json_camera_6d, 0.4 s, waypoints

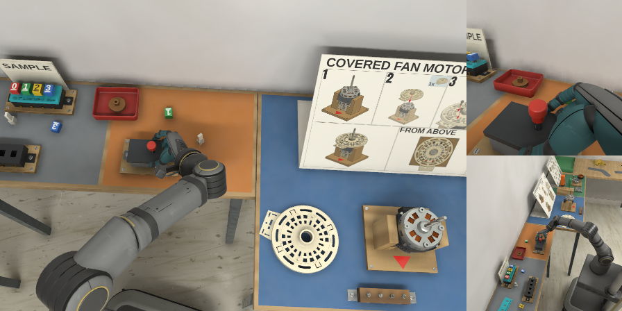R -186 -10 975, -72 24 66, 3 -93 37, 35, tips 13 7 105, 13 72 105, 6 37 53. Base. Camera 959, 4 -37 -93
{"arm": {"position": [-0.186, -0.010, 0.975], "rotation": [-0.696, -0.289, -0.657, 0.035, -0.928, 0.371], "gripper": 0.035, "thumb": [0.013, 0.007, 0.105], "index": [0.013, 0.072, 0.105], "middle": [0.006, 0.037, 0.053]}, "base": [0.000, 0.000, 0.000]}

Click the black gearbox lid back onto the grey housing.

{"arm": {"position": [-0.186, -0.005, 0.986], "rotation": [-0.717, -0.277, -0.640, 0.036, -0.931, 0.363], "gripper": 0.020, "thumb": [0.014, 0.035, 0.100], "index": [0.016, 0.043, 0.100], "middle": [0.006, 0.038, 0.053]}, "base": [0.000, 0.000, 0.000]}
